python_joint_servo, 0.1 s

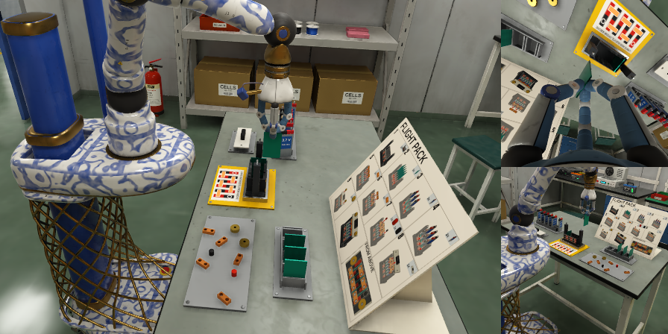R joints -113 -26 -110 105 -27 67 -77, 466 -92 217, 1 -1 -100, 2 100 -1, 0, tips 0 -8 147, 6 4 146, -6 4 146. Torso joints 528. Base. Camera 440 -977 658, -3 85 -53, 100 6 4
arm.servo_j([-1.968, -0.455, -1.922, 1.827, -0.474, 1.177, -1.348])
arm.gripper.move(0.000)
arm.move_thumb(0.000, -0.008, 0.147)
arm.move_index(0.006, 0.004, 0.146)
arm.move_middle(-0.006, 0.004, 0.146)
torso.move(0.528)
base.move(0.000, 0.000, 0.000)

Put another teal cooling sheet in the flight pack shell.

arm.servo_j([-1.958, -0.383, -1.845, 1.932, -0.417, 1.128, -1.270])
arm.gripper.move(0.010)
arm.move_thumb(0.000, 0.009, 0.136)
arm.move_index(-0.010, -0.011, 0.133)
arm.move_middle(0.009, -0.011, 0.133)
